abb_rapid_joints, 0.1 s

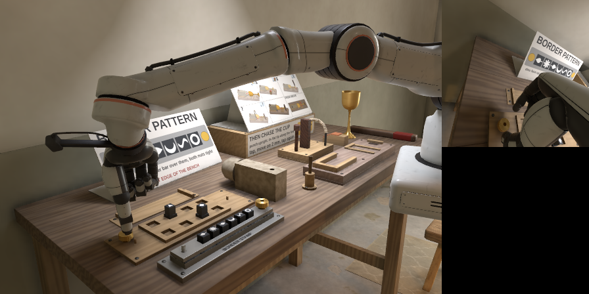R joints -49 69 35 -67 98 71, 662 488 61, -1 -1 -100, 70 -71 0, 30, tips 22 31 176, 22 102 178, 9 62 105, -14 57 93, -30 55 85. Torso joints 506. Base. Camera 149 996 413, 46 -84 -29, -88 -48 -3
MoveAbsJ [-48.9,69.1,34.7,-67.2,98.5,71.1], vmax, fine, tool0;
g_MoveTo 29.8;
Set_thumb [21.6,30.7,176.4];
Set_index [21.9,102.0,178.1];
Set_middle [8.8,61.5,105.4];
Set_ring [-13.7,56.9,93.5];
Set_little [-30.0,55.3,85.0];
Set_torso [505.5];
Set_base [0.0,0.0,0.0];

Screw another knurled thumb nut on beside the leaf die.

MoveAbsJ [-48.9,70.0,34.3,-67.0,97.3,72.1], vmax, fine, tool0;
g_MoveTo 30.1;
Set_thumb [21.7,30.4,176.4];
Set_index [21.9,102.4,178.0];
Set_middle [8.4,61.9,104.5];
Set_ring [-13.8,56.8,93.5];
Set_little [-30.4,55.2,85.0];
Set_base [0.0,0.1,0.0];
